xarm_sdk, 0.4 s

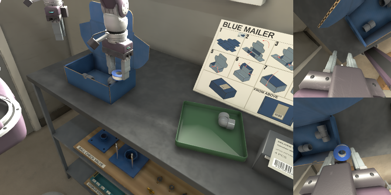R 479 -121 125, -1 -1 -100, 2 -100 1, 53. L 491 217 170, 0 1 -100, -73 -68 0, 34. Base. Camera 27 -558 505, 65 45 -62, 59 -80 4
right.set_servo_cartesian([478.8, -120.6, 124.7, 179.5, 0.6, 1.3])
right.set_gripper_position(479)
left.set_servo_cartesian([490.5, 216.9, 169.7, -179.8, 0.6, -46.8])
left.set_gripper_position(305)
base.move(0.0, 0.0, 0.0)

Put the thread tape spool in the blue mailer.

right.set_servo_cartesian([476.5, -27.7, 100.6, 180.0, 0.3, 1.6])
right.set_gripper_position(441)
left.set_servo_cartesian([490.1, 217.5, 169.7, -179.7, 0.6, -46.8])
base.move(0.1, 0.1, 0.0)
